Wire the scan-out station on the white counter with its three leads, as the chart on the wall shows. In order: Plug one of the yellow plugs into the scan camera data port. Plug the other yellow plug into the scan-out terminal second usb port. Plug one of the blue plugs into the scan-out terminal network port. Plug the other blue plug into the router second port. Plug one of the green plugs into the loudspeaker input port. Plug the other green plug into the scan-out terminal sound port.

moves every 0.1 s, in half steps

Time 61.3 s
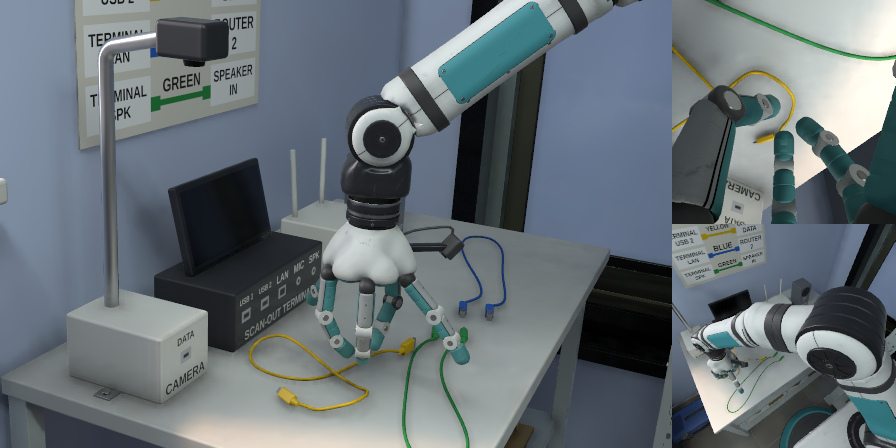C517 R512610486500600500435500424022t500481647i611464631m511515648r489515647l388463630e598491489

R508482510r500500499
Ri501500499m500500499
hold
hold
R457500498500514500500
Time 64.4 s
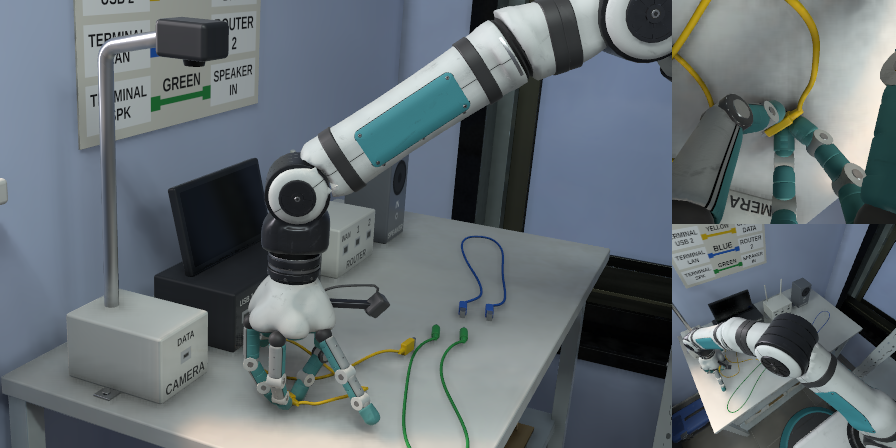C517 R490628485500600500420500440009t500487646i611464631m508510646r493510647l387464629e578512489

Ri494502505l506502505
Ri495502504l506502505
Ri497501502m497495497r503495497l506502505
Ri498501501l506502505
Rl506502505
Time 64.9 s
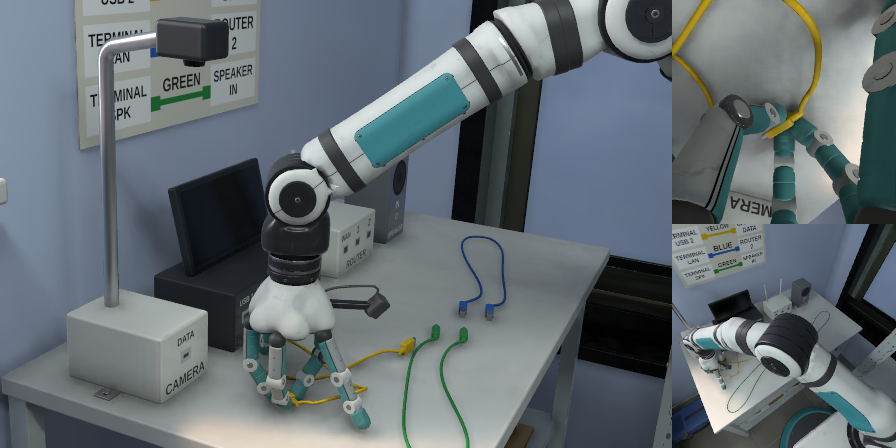C517 R490628485500600500420500440007t500489645i598468641m507510645r493510646l396466637e578512489

Rl506502504
Ri503499498l502501502
hold
R504500500t500505497l502501501
R504496500
R504490500
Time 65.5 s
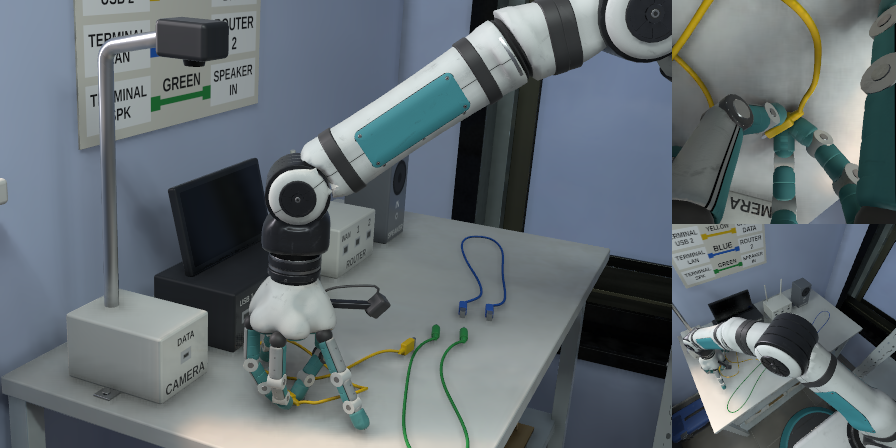C517 R491628485500600500420500440007t500489645i597469642m507509645r493510646l403469642e578512489

R503472502m497496498l503501502
R504456505
R506446517498506499500t500505498l503501502
R509444536495512497500r502496498l501500500
R510452564490520497500
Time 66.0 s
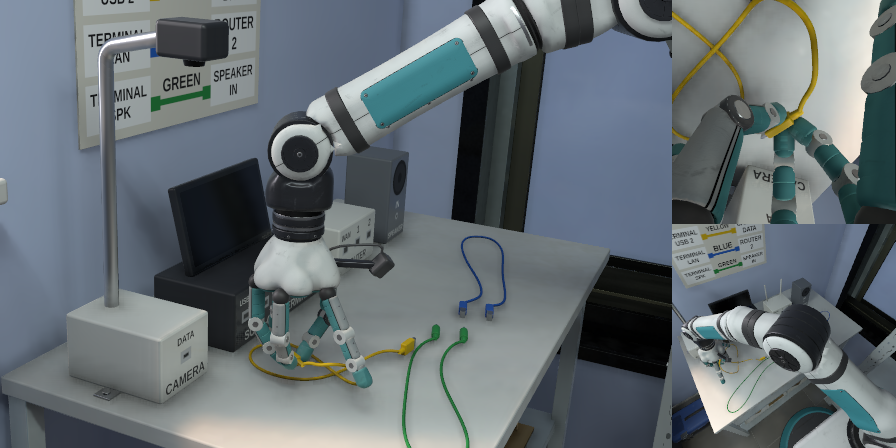C517 R492616491501600498416500445007t500489646i597468642m507509646r493510646l406470643e582507491

R515466588488526497500
R519476605488532497500m497495497r503495497l502501501
R521480613486536496500
R522482616485536498500l503501502
R522482616486536501500
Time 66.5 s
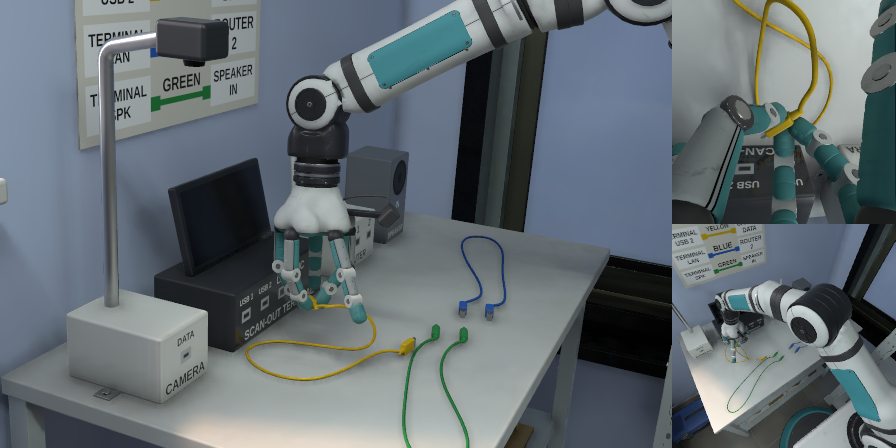C517 R497610520500599484403496475007t500489646i597468642m507509646r493510646l408470644e586504507

R522482616486534501500
R522484616485534502500
R522486616486534503500r502495498l499500499
R522482616487534506500
R524484615486534508500
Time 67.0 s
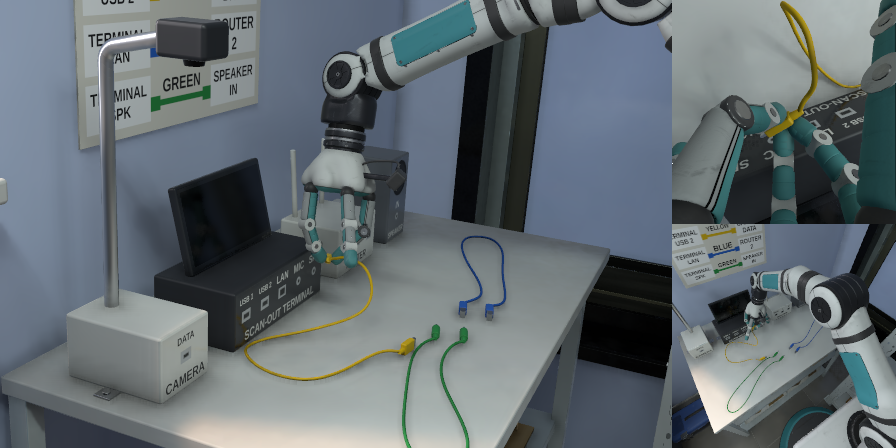C517 R502606552489595472401491509007t500489646i597468642m507509646r493509646l408471644e590506523

R523484614486532508500t500506497l502500500
R520488610489530507500
R516492601490526508500
R507504581493520508500
R497514559496512507500
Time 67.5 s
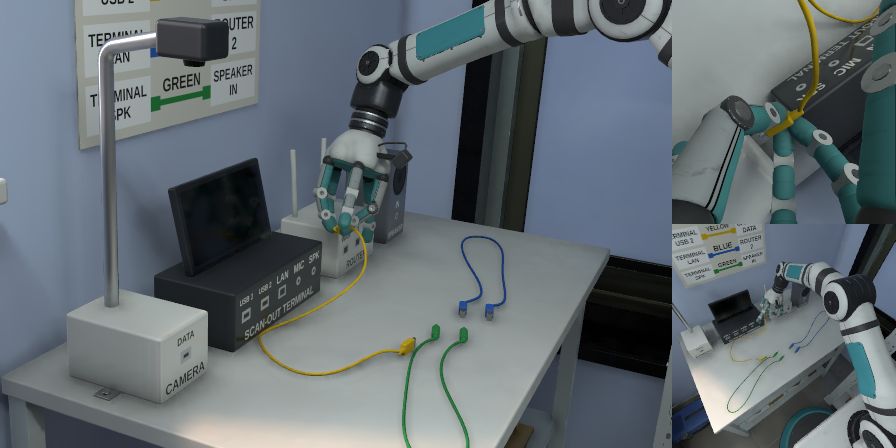C517 R505605579475591467407487533006t500489646i597468642m507509646r493509646l411471645e595512538

R490522536498506503500
R485524521
R488520512
R494512506
R499504502
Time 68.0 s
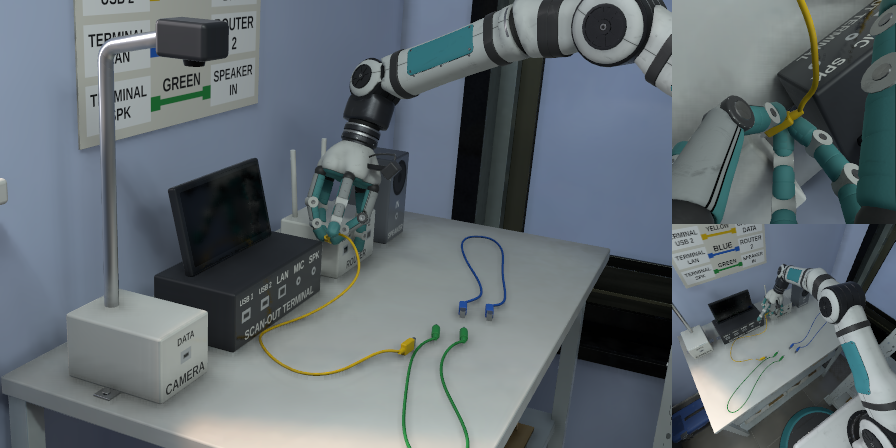C517 R501610583474591466407486535006t500489646i597468642m507509646r493509646l411471645e592520542

R500500500
hold
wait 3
Rm498495498r503495497l500500501
hold
hold
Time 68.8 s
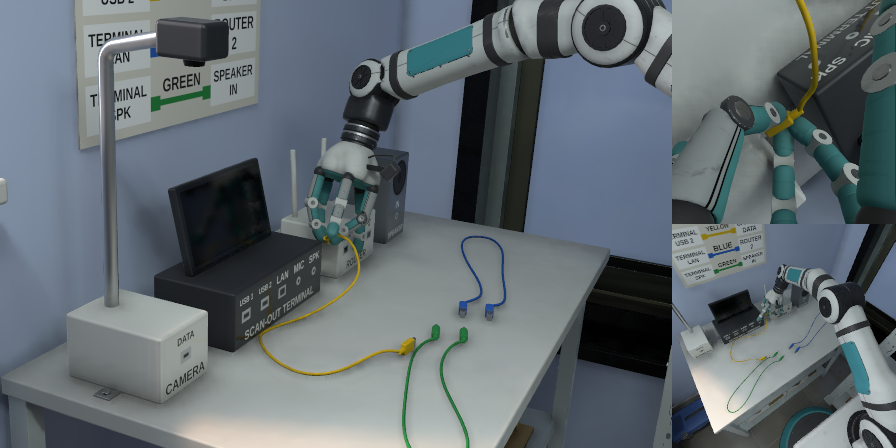C517 R501610583474591466407486535006t500489646i597468642m507509646r493509646l410471645e592521542

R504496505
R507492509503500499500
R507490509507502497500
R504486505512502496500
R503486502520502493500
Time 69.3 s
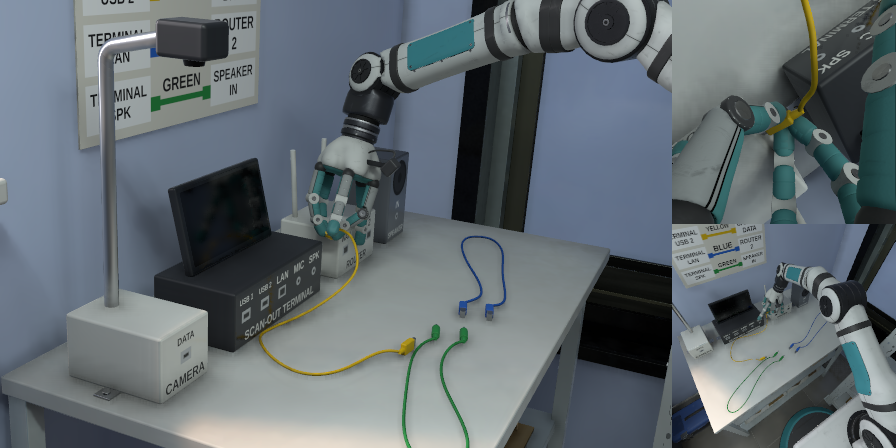C517 R502608585476593473407486535006t500489646i598468642m507509646r493509646l411471645e592519541

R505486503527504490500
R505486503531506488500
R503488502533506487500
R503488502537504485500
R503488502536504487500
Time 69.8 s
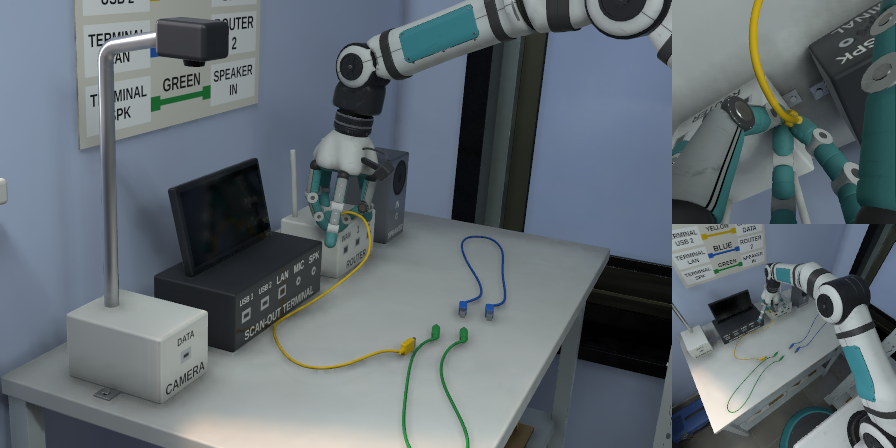C517 R503606587487599504407486534005t500490646i598468642m508508646r494507645l411471645e592511533

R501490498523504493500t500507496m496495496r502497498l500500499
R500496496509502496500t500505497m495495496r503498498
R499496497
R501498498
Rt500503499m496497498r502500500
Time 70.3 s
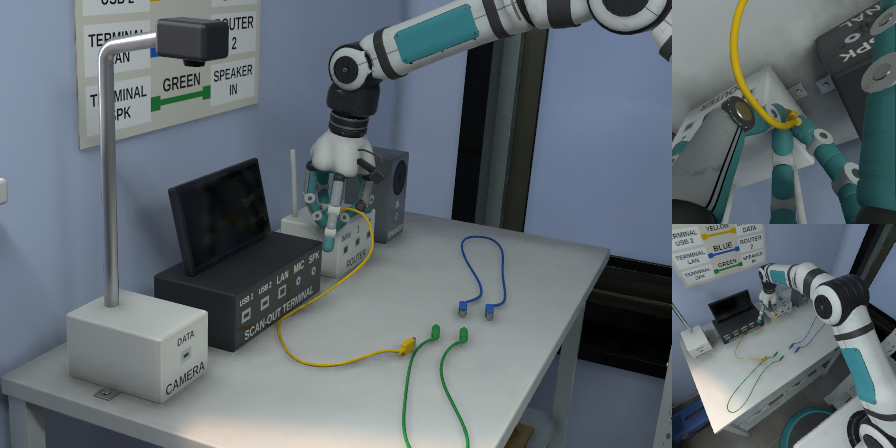C517 R502605587490599511407486535004t500490646i598468642m508509646r494506644l411471645e591509529

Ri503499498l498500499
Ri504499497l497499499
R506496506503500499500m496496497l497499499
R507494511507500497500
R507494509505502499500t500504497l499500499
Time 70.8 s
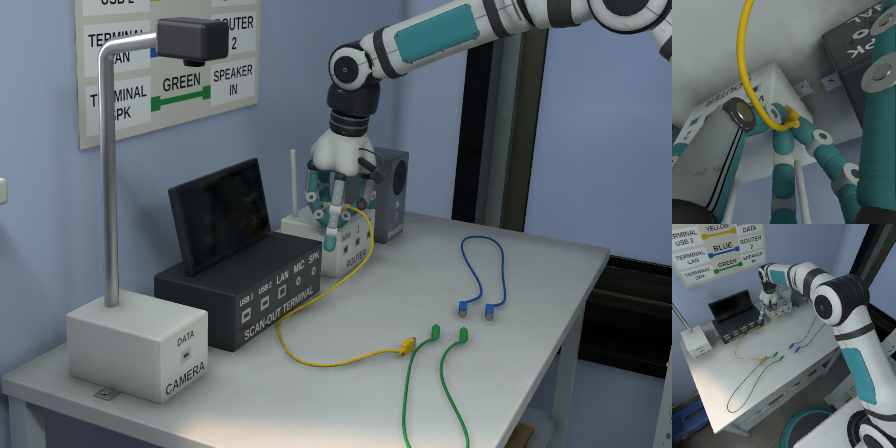C517 R503605588491599514407487534004t500490646i598468641m507510646r495506645l407470643e591509529

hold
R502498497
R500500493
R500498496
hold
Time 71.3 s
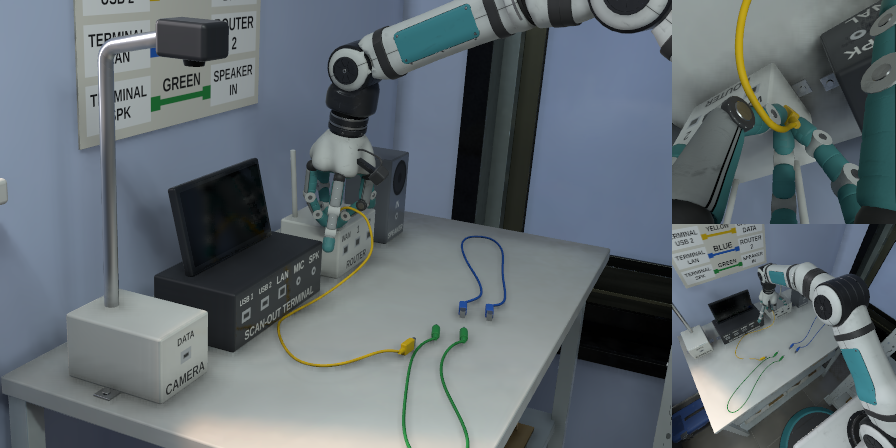C517 R503605587491598515407486535003t500490645i598468641m507510646r495506645l407470643e591508529

hold
hold
R504494498t500505498m496495497r501498499
R505490491t500507497i503499498m496494496r502497498l501500501
R513486482l502501502
R523484474t500507496i502499498m496493496l503501502
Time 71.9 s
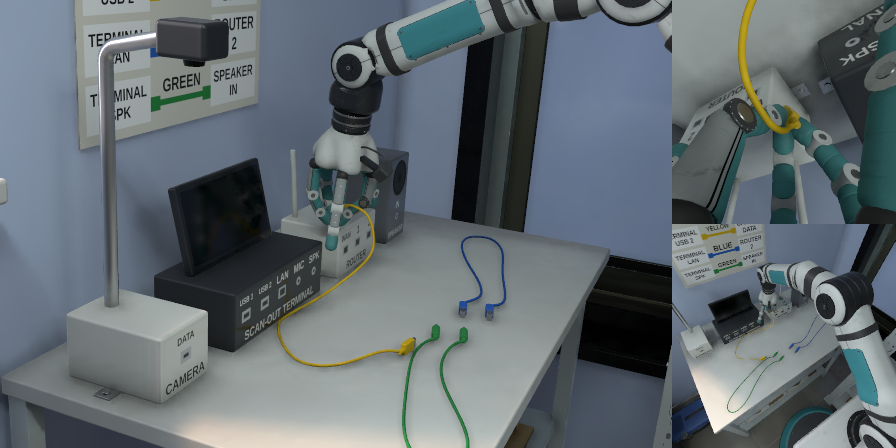C517 R504603585491598515407486535002t500491646i600468640m507510646r495506644l408470644e592506527

R536486463500498500500
R546490451501496498500
R546494439503492495500
R537500431508482491500i503499498m495492495r503497498l501500501
R514506427514468485500r502498498
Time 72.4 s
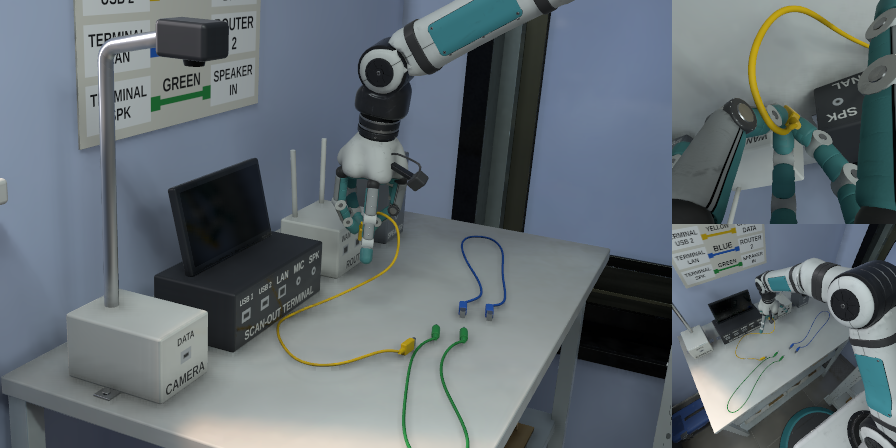C517 R514602569494598519403489524002t500492645i596469643m507510647r495505644l410471645e600494518

R492508423520458479500m495493496
R477510421524452475500
R471510420527450474500
R468510420529448475500m495492495r503497498
R468510420529448475500t500508495l500500499
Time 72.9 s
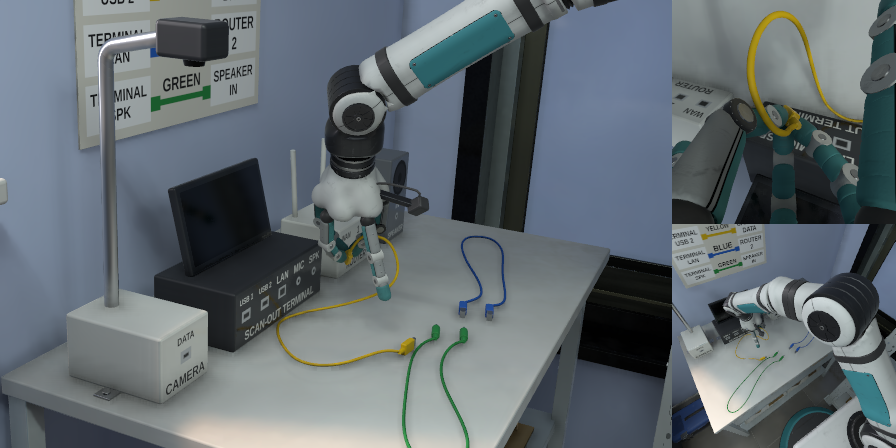C517 R507605547502591542404513477002t500492645i597469642m506510647r495505644l411471645e593496505

R468510420531448476500t500509495m494490494r504496497
R468510420532448477500t500509494r504495496
R470512419534450478500
R470512419534450478500
R470512419536450479500
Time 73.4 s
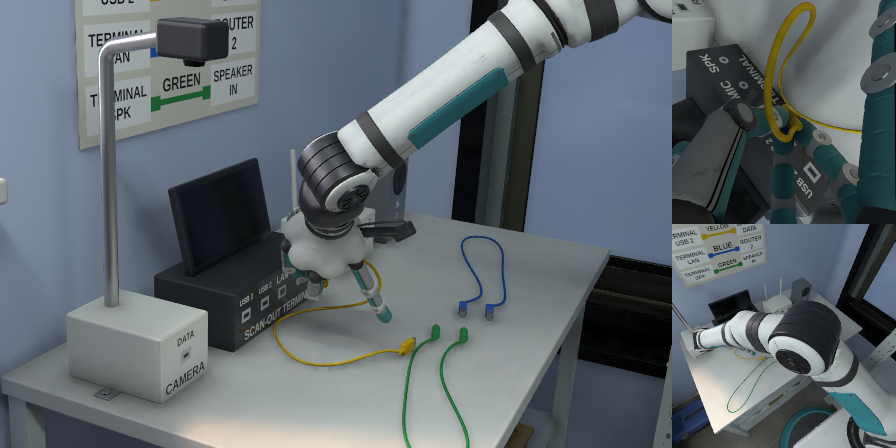C517 R497608526493573568430545444001t500492645i597469642m507510647r496505644l411471645e586502489

R470512419537450480500
R471512417538450483500
R471514417540452484500
R469514416542452485500
R468514413542452488500
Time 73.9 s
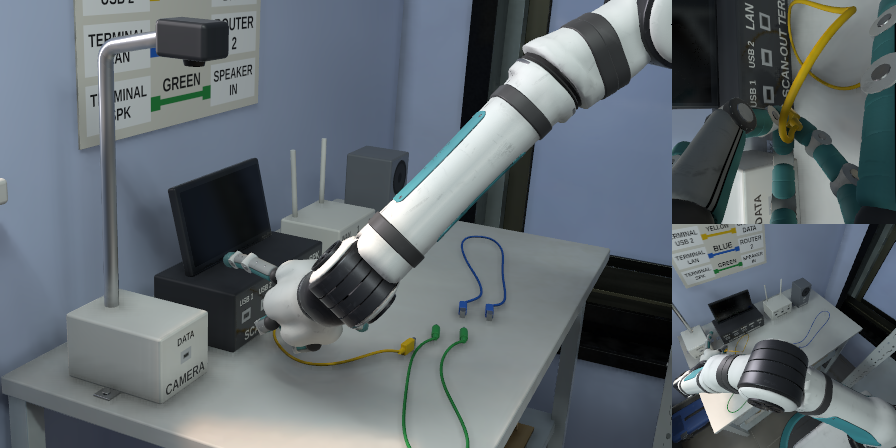C517 R487611503468547582469576444001t500492645i597468642m507510647r496505644l410471644e581512473

R468514413543452491500
R466514417542454492500m493490493r504496497l501500501
R465516430536460494500
R464520448528468496500
R465520472519478500500
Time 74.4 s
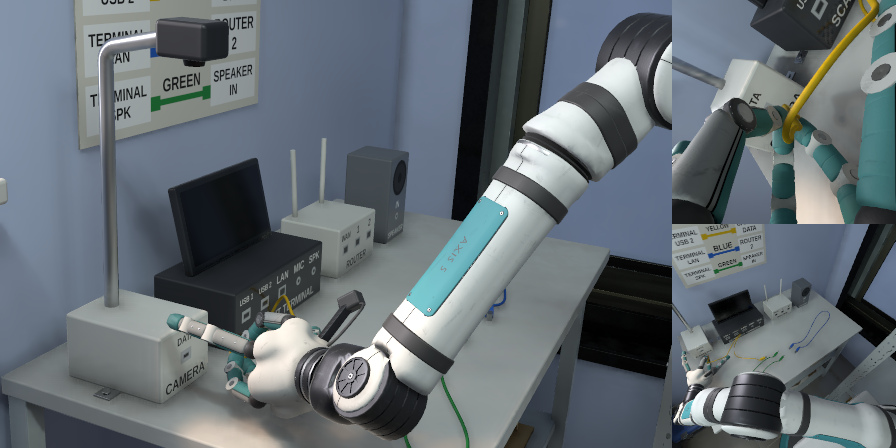C517 R475616483440523577492593465001t500492645i597468642m506510647r496505644l411471645e577524461

R469518493511488502500
R476514504t500507496m495491494r503497498
R486508508t500505497m496493495r502498499
R496502507
hold
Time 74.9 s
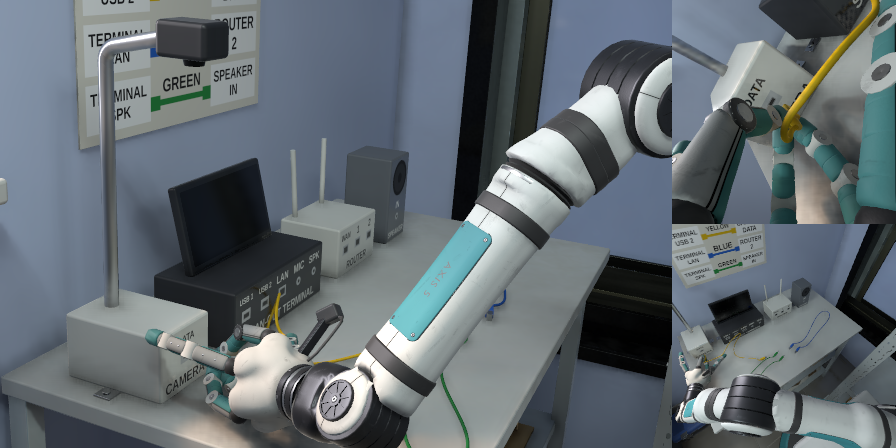C517 R470619484438521576492594468002t500492645i597468642m507510647r496505644l411471645e575531461

Rt500506497
hold
hold
hold
R495498504497498501500
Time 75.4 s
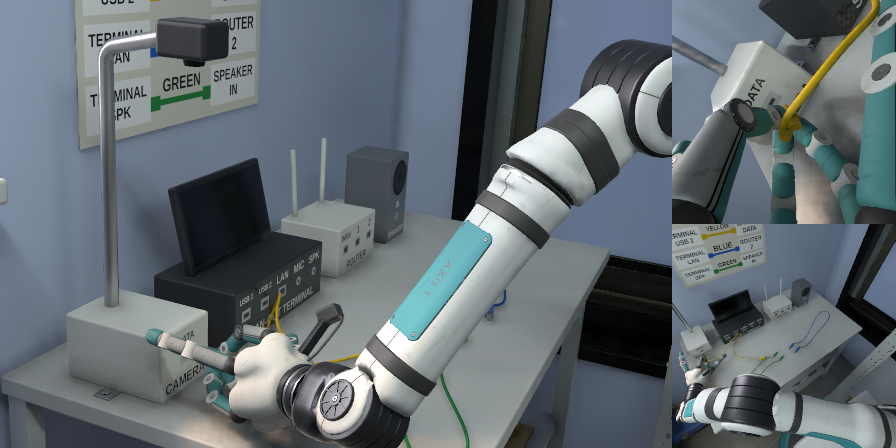C517 R470619484438521575492594467002t500492645i597468642m507510647r496505644l411471645e575531461

R489498507497494501500
R488496509496494502500
R489496510496494502500
R488496509496494502500
R488498509496496502500
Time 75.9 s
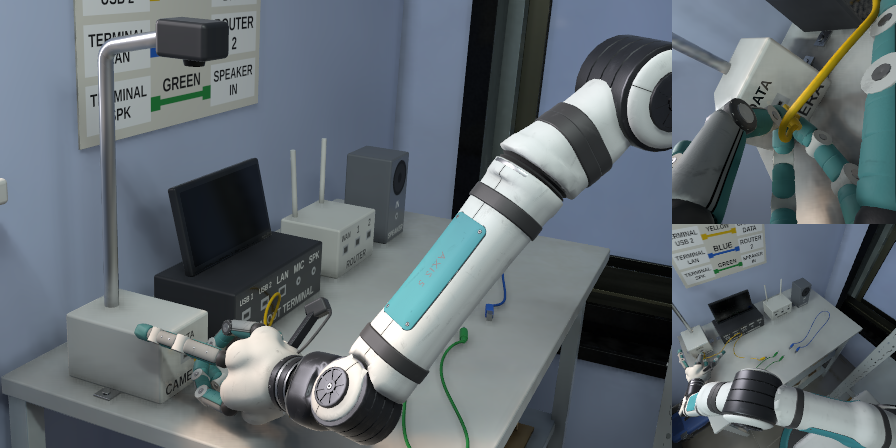C517 R466619486433522571492593464002t500492645i597468642m507510647r496505644l411471645e574530464

R494498506
R501498503500498500500
hold
hold
hold
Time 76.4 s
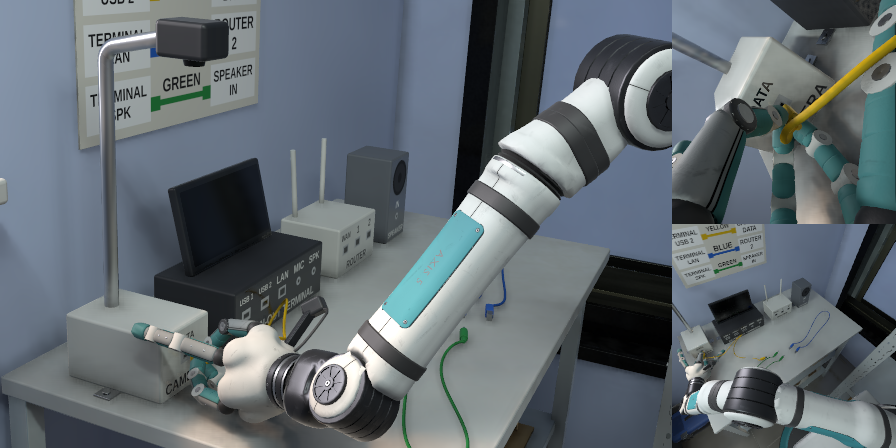C517 R465619486433522570493593463002t500492645i597468642m507510647r496505644l411471645e574530465

hold
R500496500
hold
R499496502
hold
R499498502
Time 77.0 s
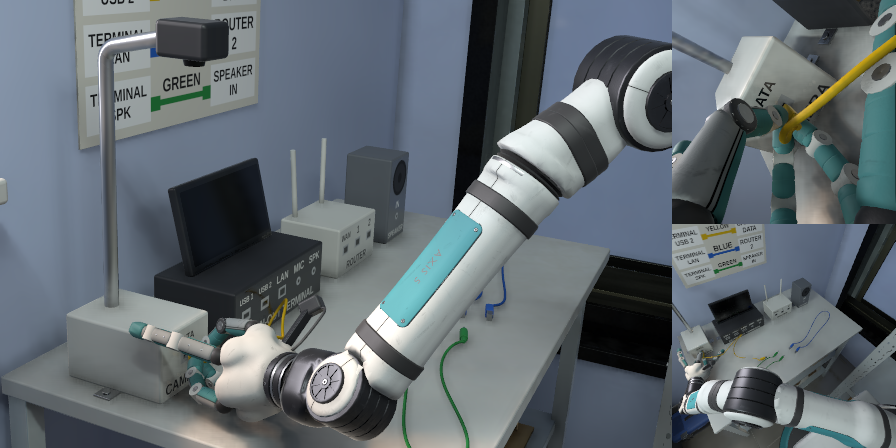C517 R465619486433522570493593463002t500492645i597468642m507510647r496505644l411471645e574530465

hold
R500500504
Rt500507496m494492495r502497498
R500498504t500508495m494491494r503497497
R499498506t500509494m493490493r504496496
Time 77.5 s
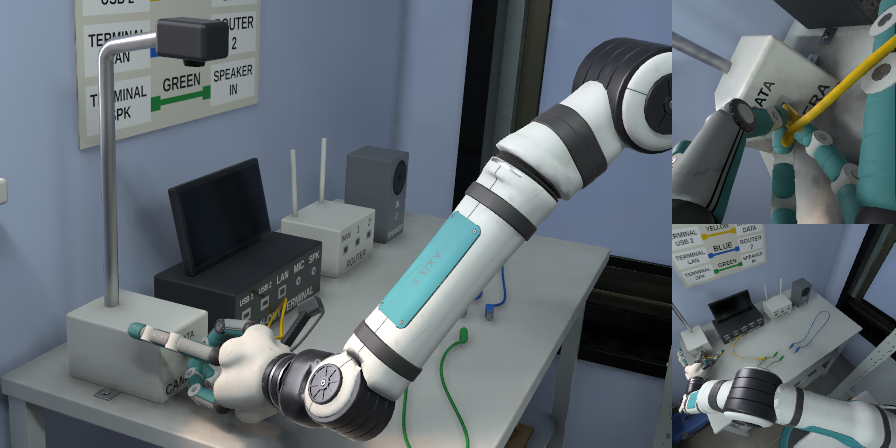C517 R464619487433522570493593463001t500492645i597468642m507510647r496505644l411471645e573531465

Rm493490494
R499498506
hold
hold
hold
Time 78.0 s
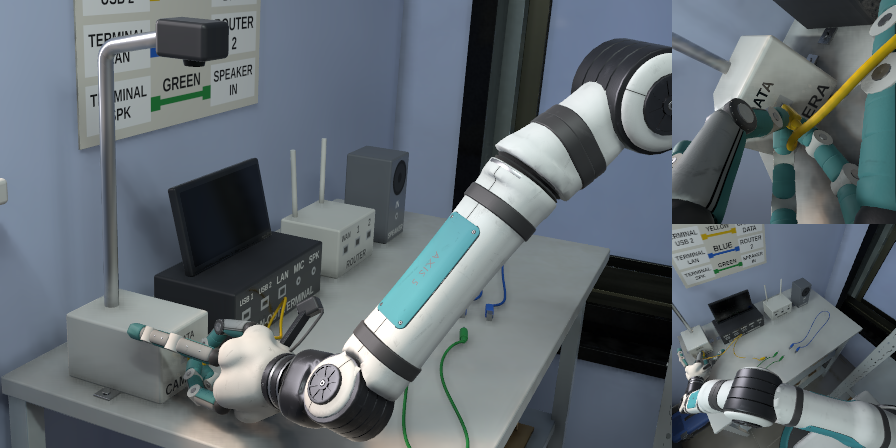C517 R464619487432522570493593463001t500493644i597468642m507511647r496505644l411471645e573531465

R498496508t500514491i503499498m490485489r506491493l498500499
R495496509t500518488m487482486r509488490
R494494510t500518487l499500499
R492494514m487481486
R491494515l501500500
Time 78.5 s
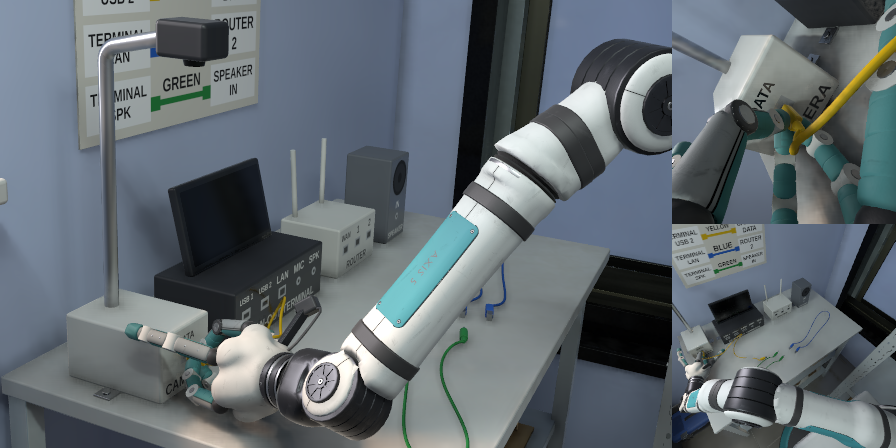C517 R463619487432523570493593463000t500495643i600468640m507511647r497506643l410471645e573531465

R491494518
R489494519
R488494521
hold
hold
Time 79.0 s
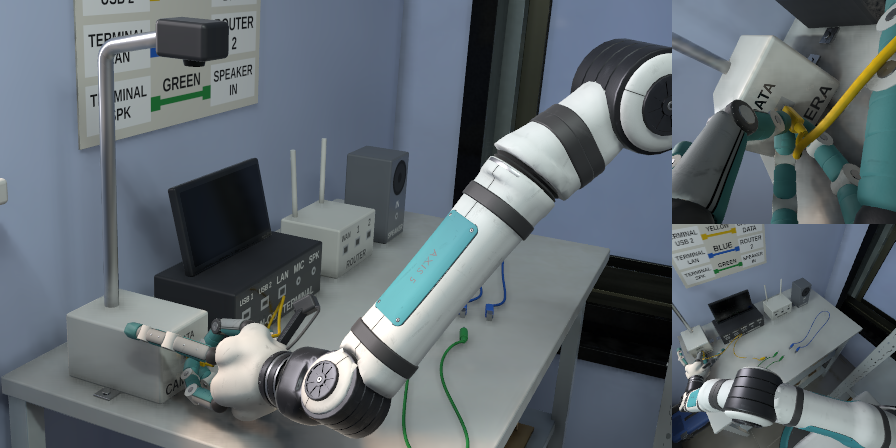C517 R463619487432523570493593463000t500496642i600468640m507512647r497506644l411471645e573531466

hold
R495492513
R499490509
R498492508
R496492507
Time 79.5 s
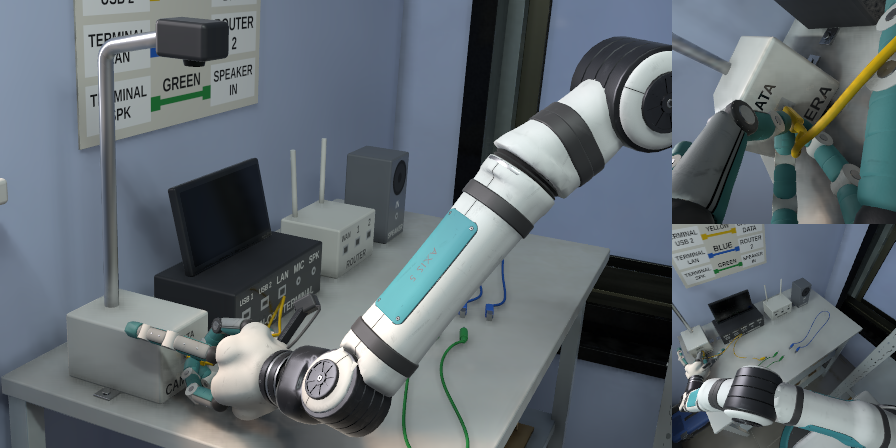C517 R463619487432523570493593463001t500496642i600468640m507512648r496507644l411471645e573531466

R497492510
R499492513
R497492510
R494492506
R496494507
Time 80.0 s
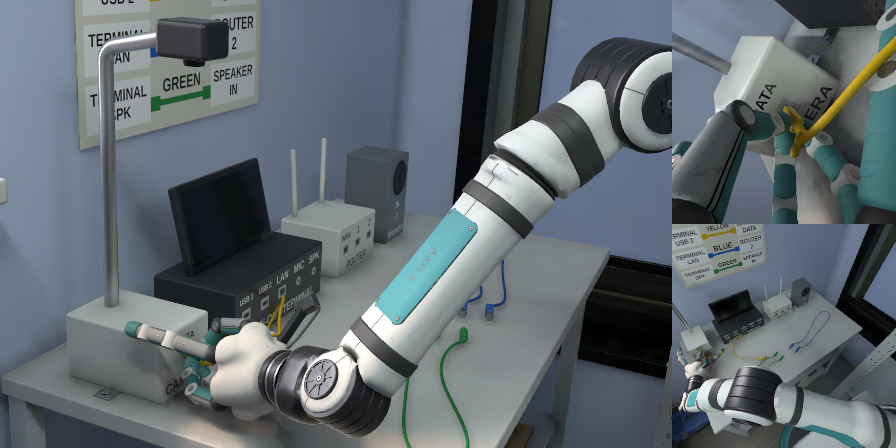C517 R463619487433523570493593463001t500496642i600468640m507512648r497507644l411471645e573531466

R498496511
R496494514
R492492516
R491490518
R489490522
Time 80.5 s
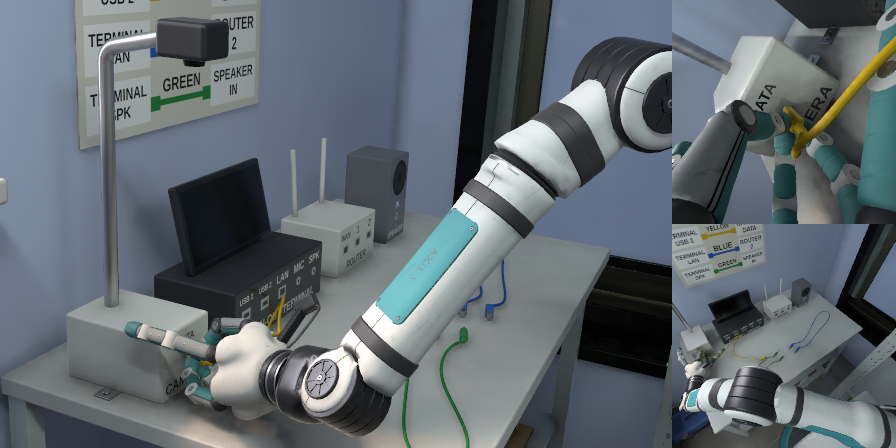C517 R463619488432523570494593463001t500497642i600468640m507512648r496507644l411471645e573531466

R488490523
R486490524
R486490524
R487492525
R487492525t500512491i499500500m487478484
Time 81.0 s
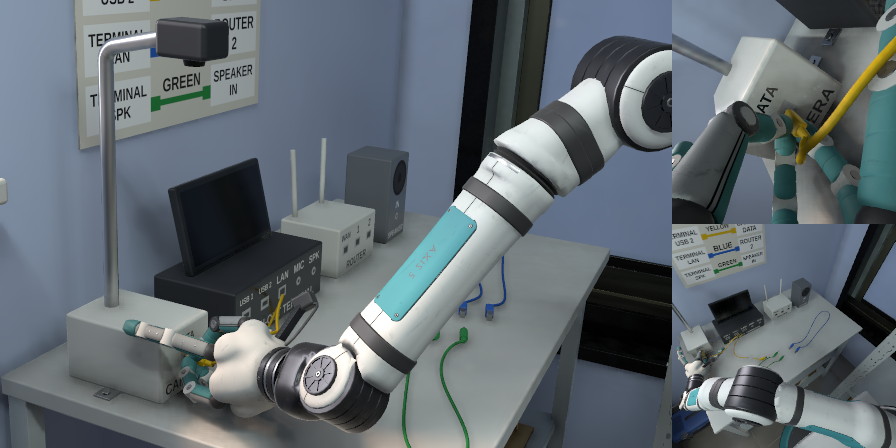C517 R463619488432524569494593463001t500499640i600468640m506514648r496508645l411471645e573531466

hold
hold
Rt500511492i496501502r510484488
R489492522i495502503
R494492517
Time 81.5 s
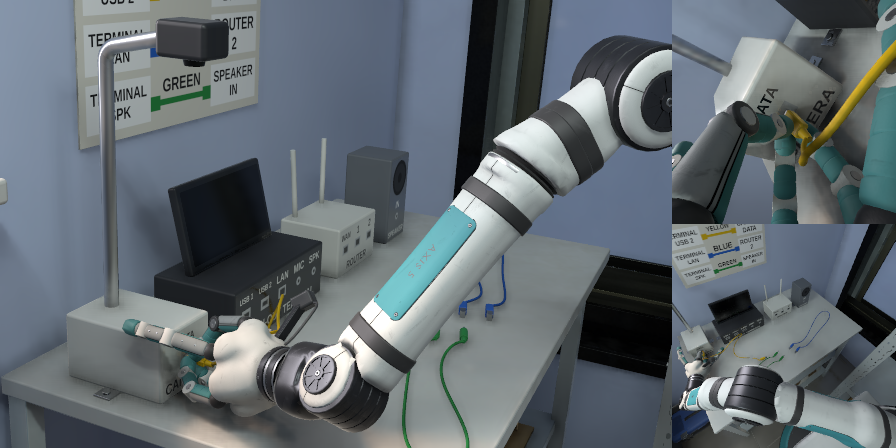C517 R462619488432524569494592462001t500499640i595469642m506514648r495508645l411471645e573530467

R497490512i495502502
R495490509
hold
R496490514i498501501
R497490517
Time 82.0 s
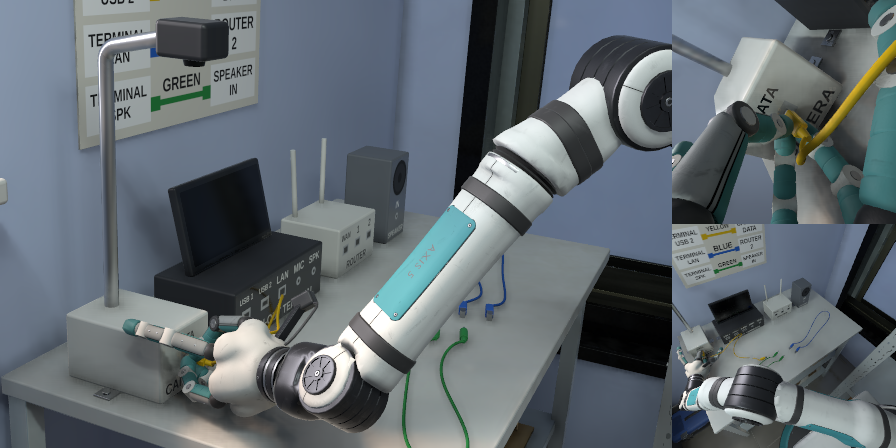C517 R463619488432524570494593463001t500499640i590471644m506514648r495508645l411471645e573530466

R497490512
R495490509
R496492511
R496492514
R495492516
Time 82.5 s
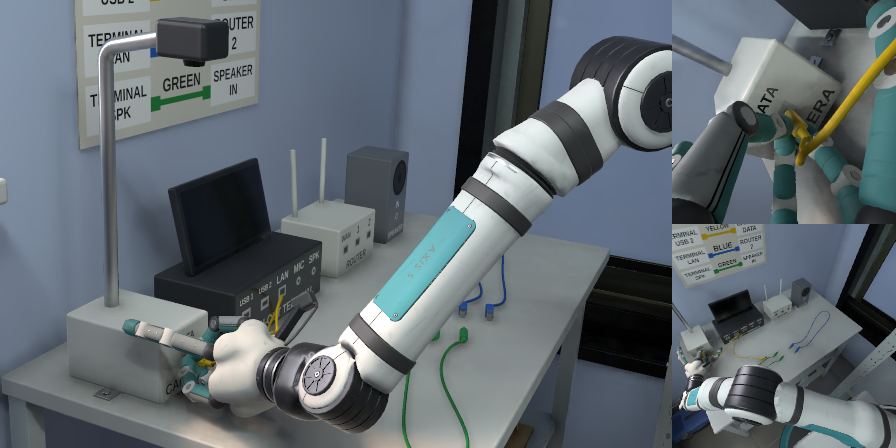C517 R462619488432523570494593463001t500499640i589471645m506514648r495508645l411471645e573531466

R493490519
R490488520
R488488523
R487488525
R487488525
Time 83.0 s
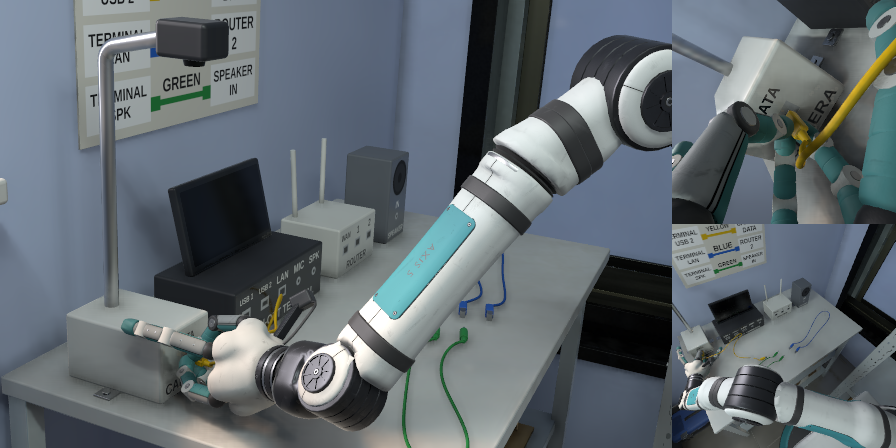C517 R462618488432524569494592462001t500500639i589471645m506515648r495509645l411471645e573530467

R486490527
hold
R489490526
hold
hold
R488490528502498501500
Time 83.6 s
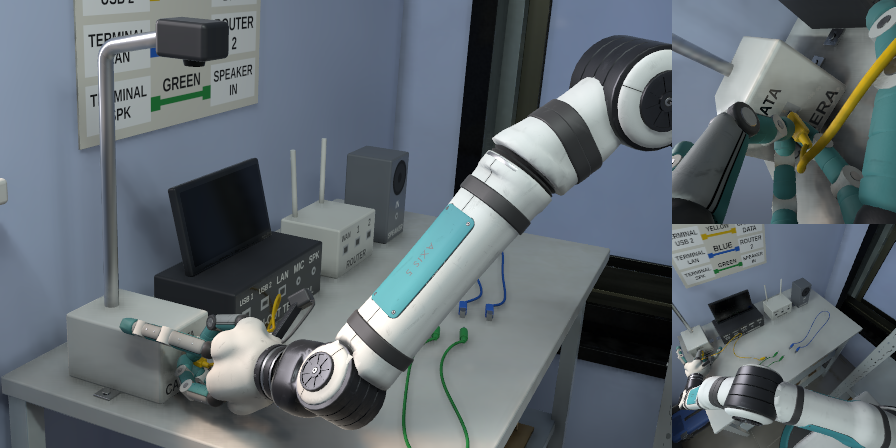C517 R462618488432524569494592462002t500501639i589471645m505515648r495509645l411471645e573530467

R488488528501494498500
R487488529499492497500
R485490528499490497500
R485490528499490497500
R486490527500494500500
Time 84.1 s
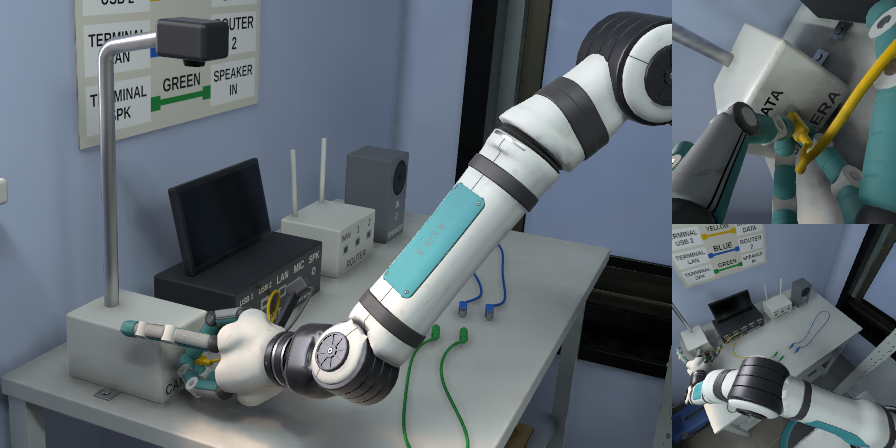C517 R461618489426529560504591460002t500500639i589471645m506515648r495509645l411471645e574525470

R485490526502498501500
hold
hold
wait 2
Rt500512492m487475482r511482487
R483492525t500512491r512482486
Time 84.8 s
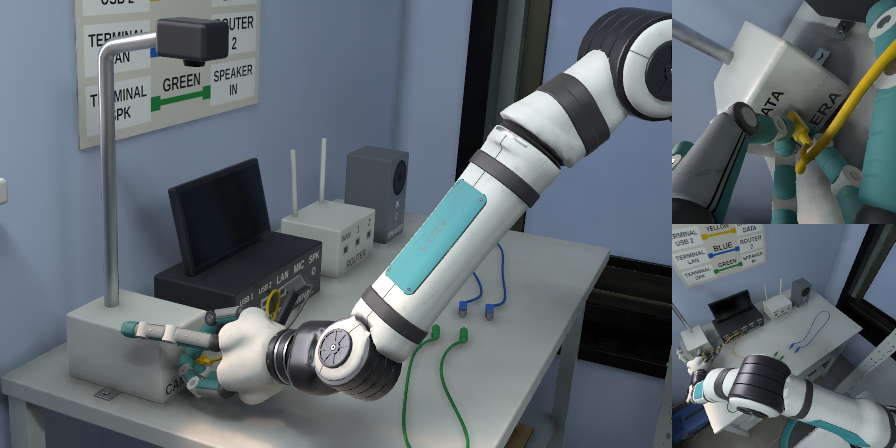C517 R461618489425530559505592460002t500500639i589471645m506515648r495509645l411471645e575524470

R482492526m487474481
hold
R482490526
hold
hold
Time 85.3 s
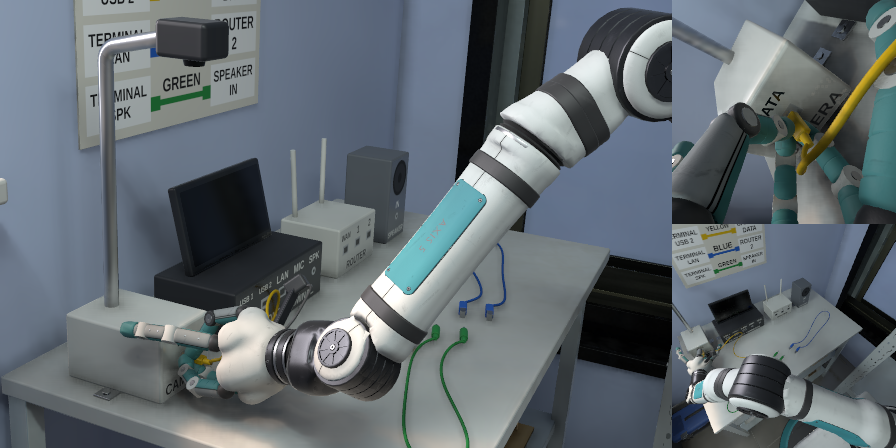C517 R461618489425530559505592460002t500501639i589471645m506515648r496509644l411471645e575524470

R495494513
R504496500m486475482
R505498499t500504496i506498497m490481487r507488491l494498497
R506496501501502503500t500490503i513495492m499493494r499501498l485495492
Rt500481506i518494489m505502498r493510502l481494488
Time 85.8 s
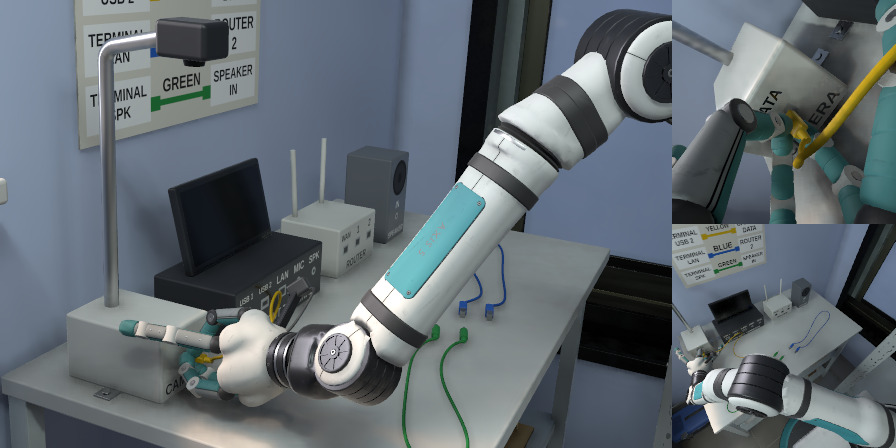C517 R462618489426529560503592460003t500495641i597468641m506514647r494506643l401468640e575524470

Rt500479507i515495489m507503499r493513503l485495489
R502496501i512496491m508504500r493513504l489496491
Rt500490503m504503500r497505501
Rt500492503i504499496m501501500
R501496503499500497500t500492503i504499496
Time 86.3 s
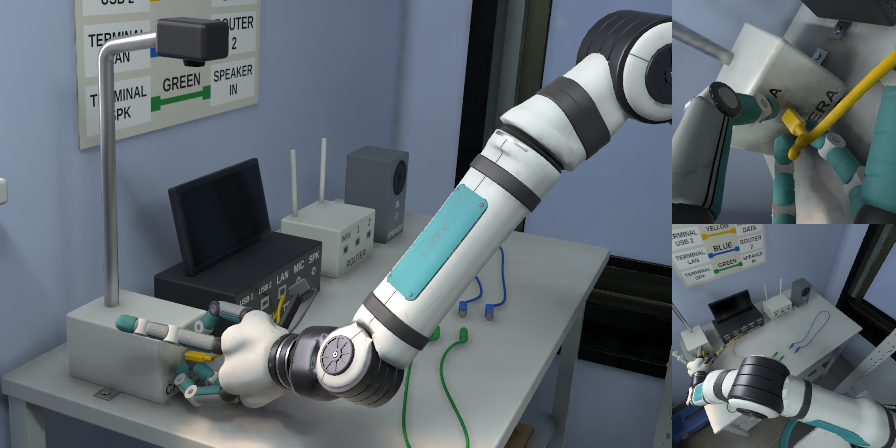C517 R462618488426529561503592461026t500481645i610464632m513518646r487518646l387463629e575524469

R507500504494500487500
R510502506489500479500t500492503
R508500507490500485500t500494503
hold
Rt500497502
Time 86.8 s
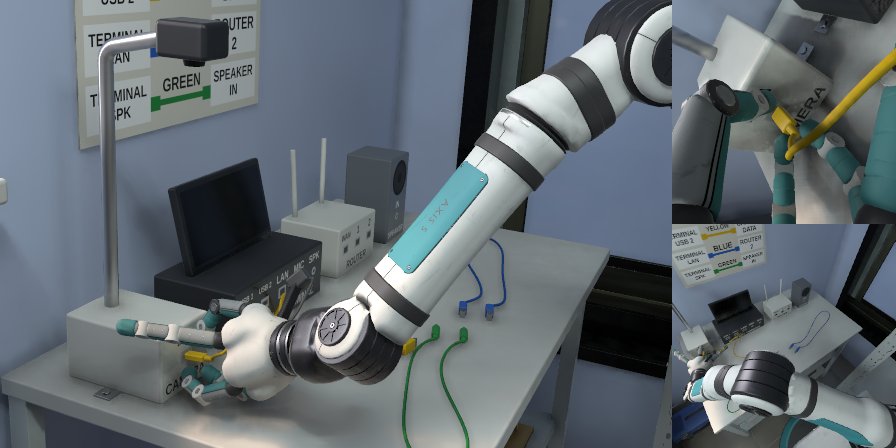C517 R464619489429539559512589455029t500476647i610464632m513518646r487518646l387463629e576520471

Rt500497502
R502498501t500498502
R508498498
R519498492
R535496484t500501499
R551496473t500503498
